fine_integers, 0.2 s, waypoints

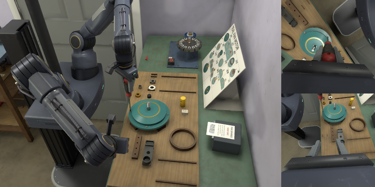R 389 -419 212, 1 71 -71, 100 -2 0, 50. L 364 -102 199, 0 0 -100, -75 66 0, 31. Base. Camera 605 -986 958, -15 74 -66, 99 15 -6
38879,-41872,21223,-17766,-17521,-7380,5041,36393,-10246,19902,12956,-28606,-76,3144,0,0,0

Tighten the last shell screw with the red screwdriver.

38903,-41867,21231,-17763,-17510,-7365,5041,36595,-10380,19536,4911,-31037,38,0,-3,-20,0
